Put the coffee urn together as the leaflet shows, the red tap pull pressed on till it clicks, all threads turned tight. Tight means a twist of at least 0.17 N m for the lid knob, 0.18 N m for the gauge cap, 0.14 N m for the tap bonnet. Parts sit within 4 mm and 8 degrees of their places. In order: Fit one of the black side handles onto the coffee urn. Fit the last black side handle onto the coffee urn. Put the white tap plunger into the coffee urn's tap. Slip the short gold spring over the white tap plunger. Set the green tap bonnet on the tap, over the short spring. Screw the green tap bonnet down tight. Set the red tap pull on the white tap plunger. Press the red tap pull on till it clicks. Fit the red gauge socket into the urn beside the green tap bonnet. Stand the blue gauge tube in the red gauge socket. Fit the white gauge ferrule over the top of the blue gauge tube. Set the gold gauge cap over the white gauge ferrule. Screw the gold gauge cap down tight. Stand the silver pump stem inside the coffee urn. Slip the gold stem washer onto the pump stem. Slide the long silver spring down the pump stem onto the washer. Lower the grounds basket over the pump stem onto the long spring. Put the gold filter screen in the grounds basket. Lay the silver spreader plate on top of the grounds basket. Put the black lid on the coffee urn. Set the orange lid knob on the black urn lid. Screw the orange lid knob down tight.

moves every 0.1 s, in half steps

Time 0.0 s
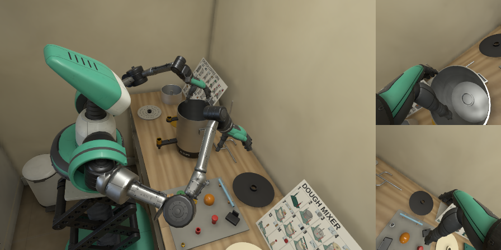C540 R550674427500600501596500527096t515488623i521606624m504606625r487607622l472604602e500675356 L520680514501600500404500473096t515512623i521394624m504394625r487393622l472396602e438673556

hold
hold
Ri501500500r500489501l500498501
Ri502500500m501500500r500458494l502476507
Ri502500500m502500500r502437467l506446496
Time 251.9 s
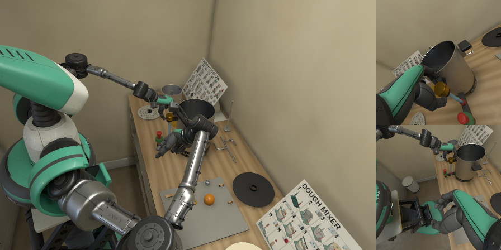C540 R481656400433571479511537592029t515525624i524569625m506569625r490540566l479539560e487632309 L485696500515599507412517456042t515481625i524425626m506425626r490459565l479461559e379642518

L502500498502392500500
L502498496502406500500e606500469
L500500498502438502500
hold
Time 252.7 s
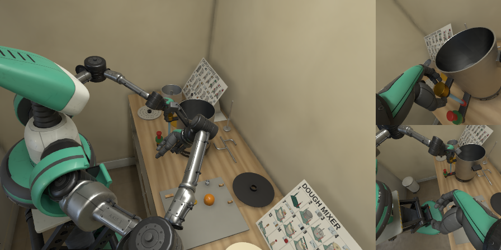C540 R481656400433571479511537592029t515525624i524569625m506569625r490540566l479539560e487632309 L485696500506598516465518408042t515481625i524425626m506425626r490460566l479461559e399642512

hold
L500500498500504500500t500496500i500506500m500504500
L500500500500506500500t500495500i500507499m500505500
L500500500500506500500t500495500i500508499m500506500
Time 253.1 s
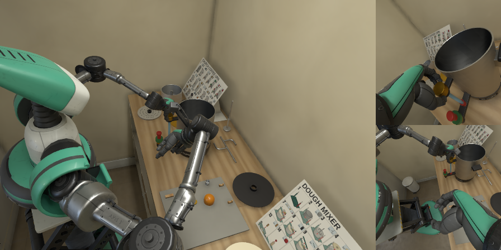C540 R481656400433571479511537592029t515525624i524569625m506569625r490540566l479539560e487632309 L485696500507598516463518409035t515479625i524429626m506428626r490460566l479461559e399642512

L500500500500504500500t499500500i500502500m500506500
L500500500500504500500i500501500m500506500
L500500500500510500500t500494499i500503499m500502499
L498500500500532500500t501487497i499506498m500503498r500500497l500499498
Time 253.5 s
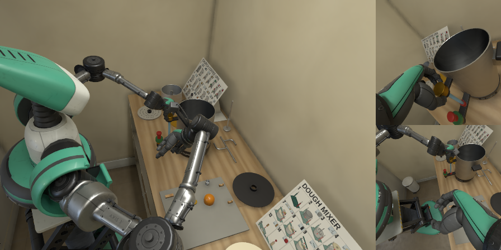C540 R481656400433571479511537592029t515525624i524569625m506569625r490540566l479539560e487632309 L485697500508598516458518411032t515479625i524431625m506432626r490460566l479461559e398642513

L498500500500560500500t501484496i499507498m500505497l501500497
L498500502498590500500t501487497m500505498r500500497l501499497e398498527
L498500504498608500500t501487497m500506498r500500497l501499498
L498500504498608500500t501485497i499508498r500500497l501499498e400498513
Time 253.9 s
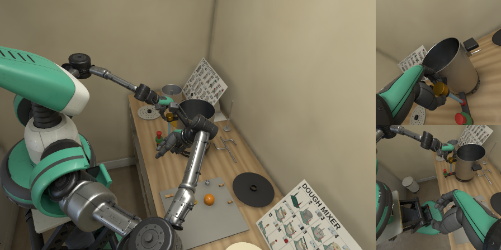C540 R481656400433571479511537592029t515525624i524569625m506569625r490540566l479539560e487632309 L485697500515599508414517453031t516477624i524431625m506431625r490460562l479460555e381642517

L498502502498596500500t501483496i499509498m500507498r500500497l500500498e430488506
L500502502498584500500i499510498r500500497l500500498
L500502502498574500500l500500498
L500500502498568500500r500499497l500499498
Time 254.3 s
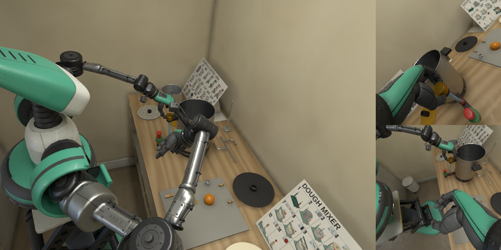C540 R481656400433571479511537592029t515525624i524569625m506569625r490540566l479539560e487633309 L485697500516599499402517506030t516477624i524431625m506431625r490460558l479460553e371640518

L500500502498566500500
L502500502500568498500e520532500
L502500502500572498500r499499499l500499499
L502500504500588500500e562552492
